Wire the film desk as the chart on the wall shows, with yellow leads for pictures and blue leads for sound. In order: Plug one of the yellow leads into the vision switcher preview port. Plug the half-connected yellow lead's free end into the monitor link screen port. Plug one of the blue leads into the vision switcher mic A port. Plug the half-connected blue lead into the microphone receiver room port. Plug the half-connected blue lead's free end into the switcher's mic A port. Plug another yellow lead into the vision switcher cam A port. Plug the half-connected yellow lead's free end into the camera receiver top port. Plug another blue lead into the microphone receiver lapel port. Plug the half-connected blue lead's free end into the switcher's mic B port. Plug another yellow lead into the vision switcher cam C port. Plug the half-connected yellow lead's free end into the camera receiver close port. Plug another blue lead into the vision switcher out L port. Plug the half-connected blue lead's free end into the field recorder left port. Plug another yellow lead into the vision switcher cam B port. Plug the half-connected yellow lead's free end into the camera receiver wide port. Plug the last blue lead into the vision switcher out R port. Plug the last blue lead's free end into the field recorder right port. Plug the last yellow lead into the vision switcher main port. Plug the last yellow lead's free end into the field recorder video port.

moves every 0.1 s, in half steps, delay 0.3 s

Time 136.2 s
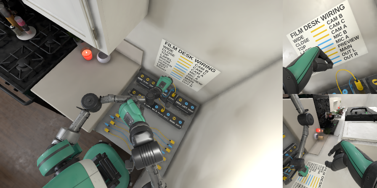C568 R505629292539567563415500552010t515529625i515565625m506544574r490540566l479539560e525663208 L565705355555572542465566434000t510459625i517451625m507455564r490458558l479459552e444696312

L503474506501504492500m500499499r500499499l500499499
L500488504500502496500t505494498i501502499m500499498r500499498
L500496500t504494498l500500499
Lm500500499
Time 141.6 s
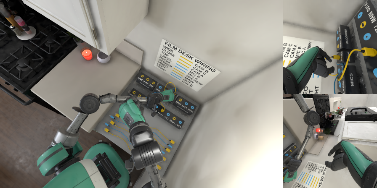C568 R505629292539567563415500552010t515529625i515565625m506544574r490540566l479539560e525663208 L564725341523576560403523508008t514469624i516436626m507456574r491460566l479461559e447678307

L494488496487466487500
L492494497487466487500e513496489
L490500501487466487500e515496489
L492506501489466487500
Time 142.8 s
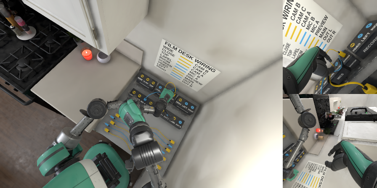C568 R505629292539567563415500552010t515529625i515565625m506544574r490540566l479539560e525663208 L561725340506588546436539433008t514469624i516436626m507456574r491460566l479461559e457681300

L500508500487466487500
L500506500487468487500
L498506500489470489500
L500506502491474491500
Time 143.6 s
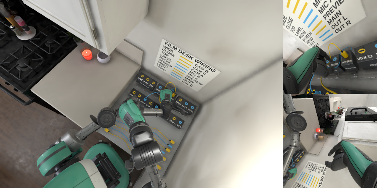C568 R505629292539567563415500552010t515529625i515565625m506544574r490540566l479539560e525663208 L561730341504595532482532407008t514469624i516436626m507456574r491460566l479461559e469688290

hold
hold
hold
L500506498
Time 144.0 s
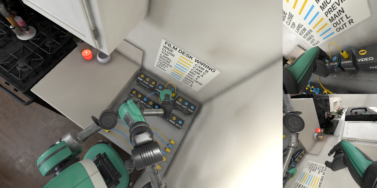C568 R505629292539567563415500552010t515529625i515565625m506544574r490540566l479539560e525663208 L560731340505595530487531406008t514469624i516436626m507456574r491460566l479461559e470689289

L500514496
L502520496
L502520496
L500518496
L500512498
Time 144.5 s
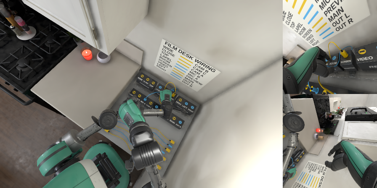C568 R505629292539567563415500552010t515529625i515565625m506544574r490540566l479539560e525663208 L561732340505595530487531406008t514469624i516436626m507456574r491460566l479461559e470689289

L500504500
hold
hold
Lt500496500i500505500
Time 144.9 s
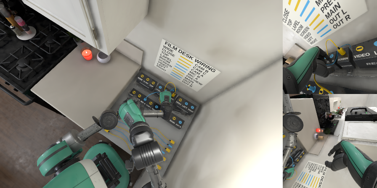C568 R505629292539567563415500552010t515529625i515565625m506544574r490540566l479539560e525663208 L561736340505595530487531406008t514469624i516436626m507456574r491460566l479461559e470691289

hold
Li500506500
Lt501497500i501505500
Lt501497501i501506500
Lt500497500i501506499
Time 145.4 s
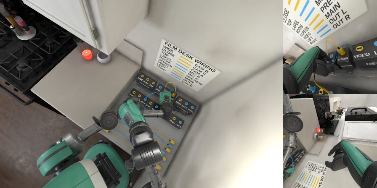C568 R505629292539567563415500552010t515529625i515565625m506544574r490540566l479539560e525663208 L561736340505595530487531406003t515466624i516440626m507456574r491460566l479461559e470691289

Lt500496500i501506499
Lt500495500i501506499
hold
Lt500493499i501506498
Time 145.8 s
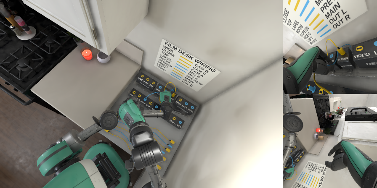C568 R505629292539567563415500552010t515529625i515565625m506544574r490540566l479539560e525663208 L561736340505595530487531406000t515463624i517446626m507456574r491460566l479461559e470691289

Lt500493498
Lt501486495i502512495m500501498r499499498l500499498
Lt502479492i503519492m500500497r500500497l500500497
Lt501477491i503520491m500500497r500500497l501500497
L498496500500500498500t501477492m500500497r500500497l501500498
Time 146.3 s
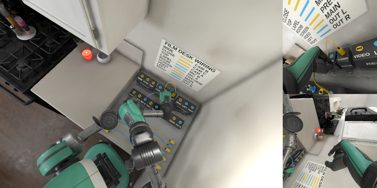C568 R505629292539567563415500552010t515529625i515565625m506544574r490540566l479539560e525663208 L561736340505595530487531406000t515463626i517448626m507456574r491460566l479461559e470691289

L498490500502502496500m500500497r500500497l501499498
L498478502503504492500m500500497r500500497l500500498
L496470502501506490500m500500497r500500497l500500498
L494464505501508490500m500500497l500500498e472466526
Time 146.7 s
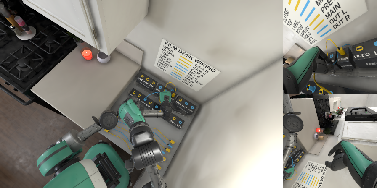C568 R505629292539567563415500552010t515529625i515565625m506544574r490540566l479539560e525663208 L561736339505595530487531406000t515461625i517447626m507456570r490460562l479461556e470691289

L493460507503508490500m500500497r500499498l500499498
L493458509503506490500m500500497l500499498
L493458511501506490500m500499498r499499498
L491464513501506490500m500499498l500499499
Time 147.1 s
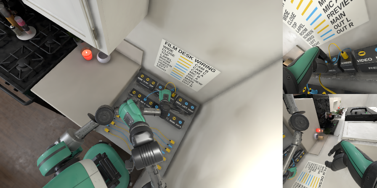C568 R505629292539567563415500552010t515529625i515565625m506544574r490540566l479539560e525663208 L560729341513594532484534407000t515461625i517446626m507456566r491460559l479460553e465686294

L491472511501506490500r499499499
L495482508501504492500r500498499
L498492504
hold
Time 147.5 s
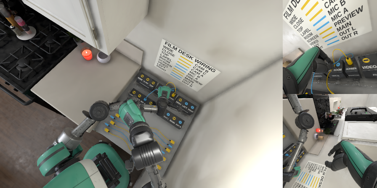C568 R505629292539567563415500552010t515529625i515565625m506544574r490540566l479539560e525663208 L559721343521592533483537409000t515460625i517446626m507455563r490459557l478459551e459681299

hold
hold
hold
hold
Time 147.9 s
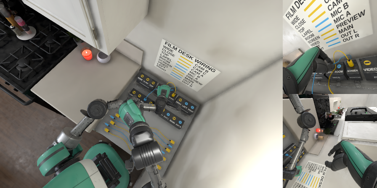C568 R505629292539567563415500552010t515529625i515565625m506544574r490540566l479539560e525663208 L559719344524591532483537409000t515460625i517446626m507455563r490457556l478459551e457680300

hold
L500500502
hold
hold
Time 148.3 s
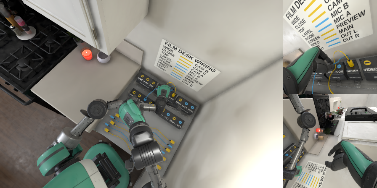C568 R505629292539567563415500552010t515529625i515565625m506544574r490540566l479539560e525663208 L559719344524591533483537409000t515460625i517446626m507455563r490457556l478459551e457680300

hold
L491490507502500500500
L483482515504498500500
L472472524508496499500
L468466527510494499500
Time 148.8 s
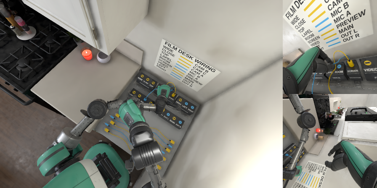C568 R505629292539567563415500552010t515529625i515565625m506544574r490540566l479539560e525663208 L559720344524591533483537409000t515460625i517446626m507455563r490457556l478459551e457680300

L468464527510492501500
L472464524510492501500e484480503
L476468518510492499500e490482501
L481468514508492499500e488484499
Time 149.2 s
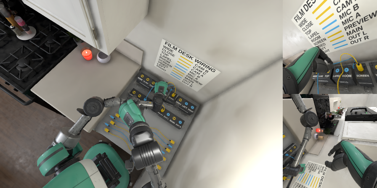C568 R505629292539567563415500552010t515529625i515565625m506544574r490540566l479539560e525663208 L553713349523589539486543411000t515460625i517446626m507455563r490457556l478459551e453678303

L485472511506494499500
L489474507504496498500
L494478499502498496500
L495480490498500496500
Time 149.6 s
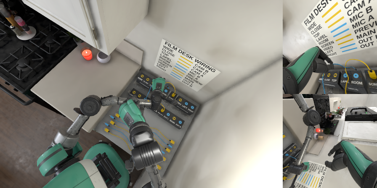C568 R505629292539567563415500552010t515529625i515565625m506544574r490540566l479539560e525663208 L548707353521587545490548413000t515460625i517446626m507455562r490457556l478459551e450674303

L494482475494502496500
L493482463492504495500
L492486455491504493500
L494488449491504493500
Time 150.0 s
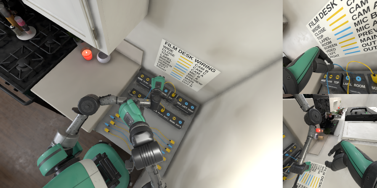C568 R505629292539567563415500552010t515529625i515565625m506544574r490540566l479539560e524663208 L547702353523586546493549413000t515460625i517446626m507455562r490457556l478459551e448673304

L496492455492502495500
L499494466494502498500e494490498
L500498482e498490496
hold
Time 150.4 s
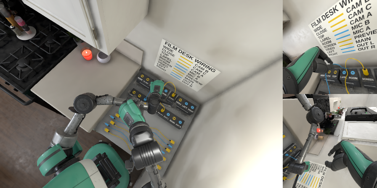C568 R505629292539567563415500552010t515529625i515565625m506544574r490540566l479539560e525663208 L546700344528587541493544411000t515460625i517446626m507455562r490457556l478459551e444670305

L500500498
hold
hold
hold
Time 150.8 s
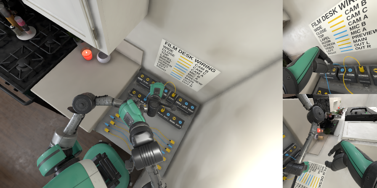C568 R505629292539567563415500552010t515529625i515565625m506544574r490540566l479539560e525663208 L546699340529588538493542410000t515460625i517446626m507455562r490457556l478459551e444669304

hold
L501498492
L504498482498498500500
L504500472496496500500
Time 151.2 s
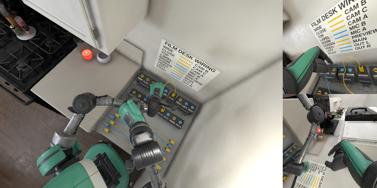C568 R505629292539567563415500552010t515529625i515565625m506544574r490540566l479539560e525663208 L546699339529588538492542410000t515460625i517446626m507455562r490457556l478459551e444669304

L505502466496494500500
L505504462496494502500
L503504460494494501500
L501504462494492499500
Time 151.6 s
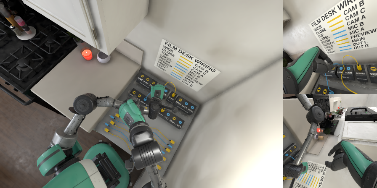C568 R505629292539567563415500552010t515529625i515565625m506544574r490540566l479539560e525663208 L546699335529588537494541409000t515460625i517446626m507455562r490457556l478459551e445668303

L497506464494492499500
L495506465494492501500
L493506465496492502500e509492487
L489508465496492500500
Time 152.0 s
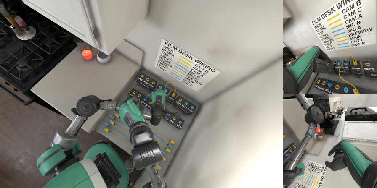C568 R505629292539567563415500552010t515529625i515565625m506544574r490540566l479539560e525663208 L547701327527590535499537407000t515460625i517446626m507455562r490457556l478459551e449668301

L487508467496492500500
L485508469498492500500
L485512469498492500500
L483514468496492502500
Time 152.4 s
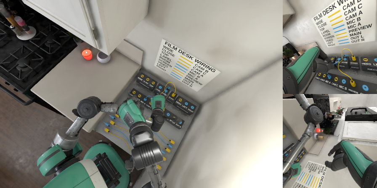C568 R505629292539567563415500552010t515529625i515565625m506544574r490540566l479539560e525663208 L545703320525591534504534406000t515460625i517446626m507455562r490457556l478459551e451667299

L483514468496492502500
L480514470496494500500
L478514474494494499500
L478514476494494499500e494498503
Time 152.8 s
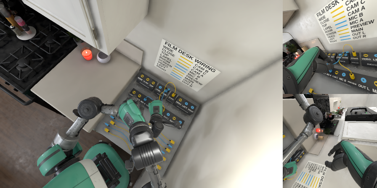C568 R505629292539567563415500552010t515529625i515565625m506544574r490540566l479539560e524663208 L542705313522592533510532406000t515460625i517446626m507455562r490457556l478459551e451667298

L478514478494496499500e492498505
L481510484494498499500e492498505
L487508489
L493504493498498502500
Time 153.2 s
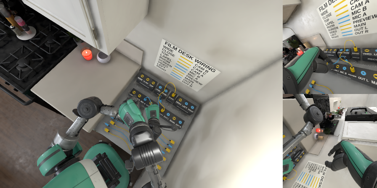C568 R505629292539567563415500552010t515529625i515565625m506544574r490540566l479539560e525663208 L537709308522593531514528405000t515460625i517446626m507455562r490457556l478459551e451668299

hold
hold
hold
L496510498
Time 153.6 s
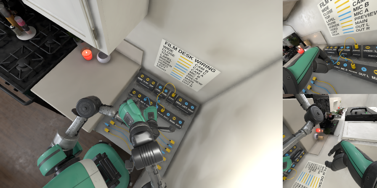C568 R505629292539567563415500552010t515529625i515565625m506544574r490540566l479539560e524663208 L535710306521593529515526405000t515460625i517446626m507455562r490457556l478459551e450667299

L492524495502502502500
L487540493503504506500
L485550491503504508500
L483556489503504508500
L483554489503504508500e506512502
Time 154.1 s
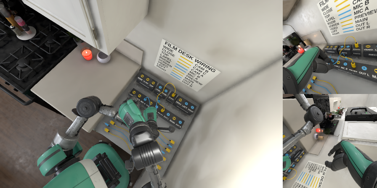C568 R505629292539567563415500552010t515529625i515565625m506544574r490540566l479539560e524663208 L534713305521593529514526405000t515460625i517446626m507455562r490457556l478459551e450668300

L487544491503502506500e504506500
L491530493502502504500i504522491
L494516496t501486495i502515494m500501503r500501502l500500501
Lt500500498i500501498m500501506r500501504l500501503
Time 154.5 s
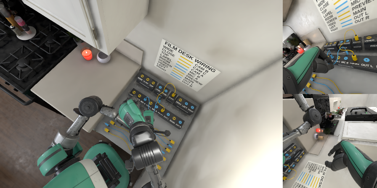C568 R505629292539567563415500552010t515529625i515565625m506544574r490540566l479539560e524663208 L531724303516594531510530405000t515460625i517446626m507455562r490457556l478459551e450672301

Lt500509499i499491499m500501510r500502508l500501505
Lt500511499i499489499m500500509l500501504
Lt500510500i499489500r500501505
Lt500504500i499496500l500500502
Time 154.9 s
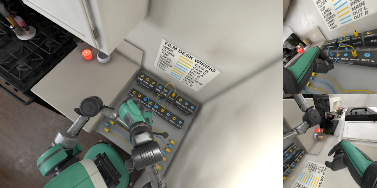C568 R505629292539567563415500552010t515529625i515565625m506544574r490540566l479539560e525663208 L530728302515594532508531405000t515461625i516446626m507456564r490458557l478459552e451673301

hold
L500496500t500499500r500500501l500500502
L504474504502500502500l501501502e499474486
L507452511504498504500e498460478
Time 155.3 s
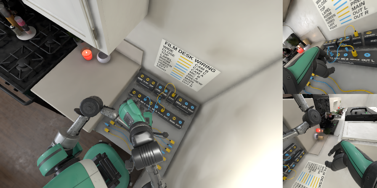C568 R505629292539567563415500552010t515529625i515565625m506544574r490540566l479539560e525663208 L530728302515594532508531405011t515472624i515435625m507456575r490460565l478460557e451673301

L520440526505498506500e502468478
L533446543505498506500e509486483
L543460558505498506500e517498483
L547478562505498506500e525516488
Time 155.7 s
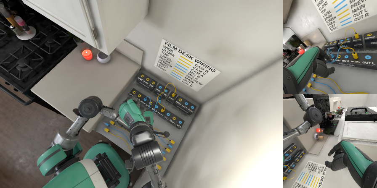C568 R505629292539567563415500552010t515529625i515565625m506544574r490540566l479539560e524663208 L530723304513594533508532406010t515471624i515435625m507456575r490460566l479461559e451668299

L539490556506498504500
L531496541504498502500
L516500523504500502500
L505500506
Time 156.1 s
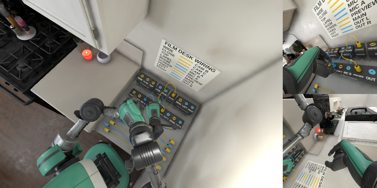C568 R505629292539567563415500552010t515529625i515565625m506544574r490540566l479539560e525663208 L537715313508593536508535407010t515471624i515436625m507456575r490460566l479461559e455668296

hold
hold
hold
L507500507500498500500
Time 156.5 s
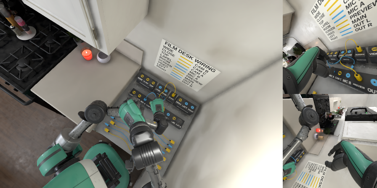C568 R505629292539567563415500552010t515529625i515565625m506544574r490540566l479539560e525663208 L542714321505592538508538408010t515471624i515436625m507456575r490460566l479461559e458670294

L517502515500496500500
L526506524500494500500
L532508531500492500500
L531512533500492498500t501496499i501504499m500500499r500500499
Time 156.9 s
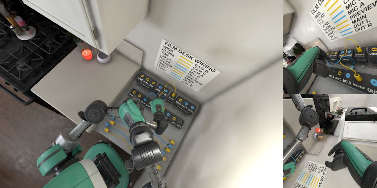C568 R505629292539567563415500552010t515529625i515565625m506544574r490540566l479539560e525663208 L543714321505592538508538408010t515471624i515436625m507456575r490460566l479461559e458671294

L529516533500494498500t501489497i502510497m500500497r500500497l500500498
L525520532t500501501i500499501m499500500r499500500l500501500
L522526530498498500500t500499500i500501500m499500500r500500501l501500500
L518534528t500506502i499495502m500500502l500500501
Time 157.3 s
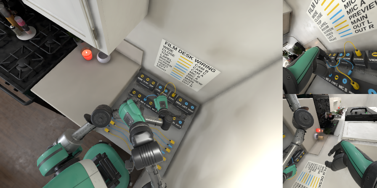C568 R505629292539567563415500552010t515529625i515565625m506544574r490540566l479539560e525663208 L549716327503593538513537408008t515470624i515437625m507456574r490460566l479461559e465676290

L516538525498502498500t500504501m500500501
L510532519498502498500
L505524512
L501512506
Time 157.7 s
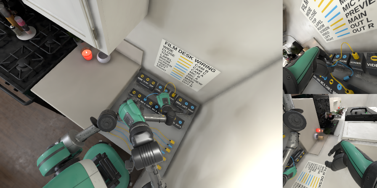C568 R505629292539567563415500552010t515529625i515565625m506544574r490540566l479539560e525663208 L553721333502593536515536408004t515467624i516439625m506456574r490460566l479461559e471683286

L500504502500500500500
hold
hold
hold
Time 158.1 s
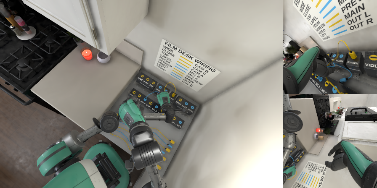C568 R505629292539567563415500552010t515529625i515565625m506544574r490540566l479539560e525663208 L555728337503594535515535407009t515471625i516436626m506456574r490460566l478461559e472688285

L500498500500506500500
L500500500500512500500
L500500502500520500500
L500502502498526500500
L500502502498528500500
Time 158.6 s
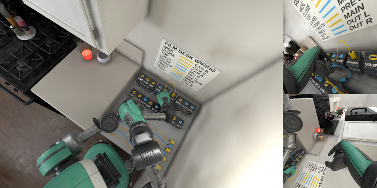C568 R505629292539567563415500552010t515529625i515565625m506544574r490540566l479539560e525663208 L555728337504594535513534407009t515471625i516436626m506456574r490460566l478461559e471687286

L500504500500530500500
L500502500500532500500
L500502500498532500500
L500502500498530498500
